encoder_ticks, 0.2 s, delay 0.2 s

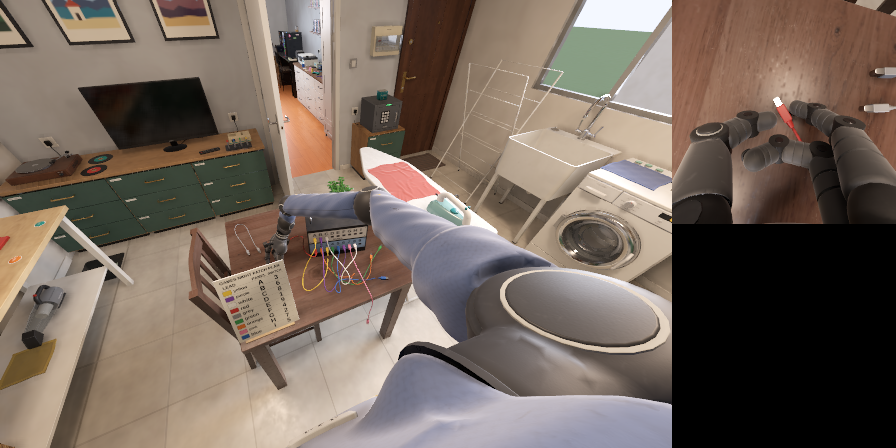R joints 63 26 -89 50 -55 11 110, 914 -171 768, 2 42 -91, 100 2 4, 0, tips 0 -20 169, 15 16 178, -15 -25 119. Torso joints 919. Base. Camera 129 -51 1739, 61 -39 -69, -54 -84 0
2761,2342,1034,2622,1424,2169,3302,0,0,-20,169,15,16,178,-15,-25,119,919,0,0,2048

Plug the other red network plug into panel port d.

2759,2338,1033,2614,1426,2171,3298,0,0,-20,166,15,16,178,-15,-25,119,918,0,0,2048
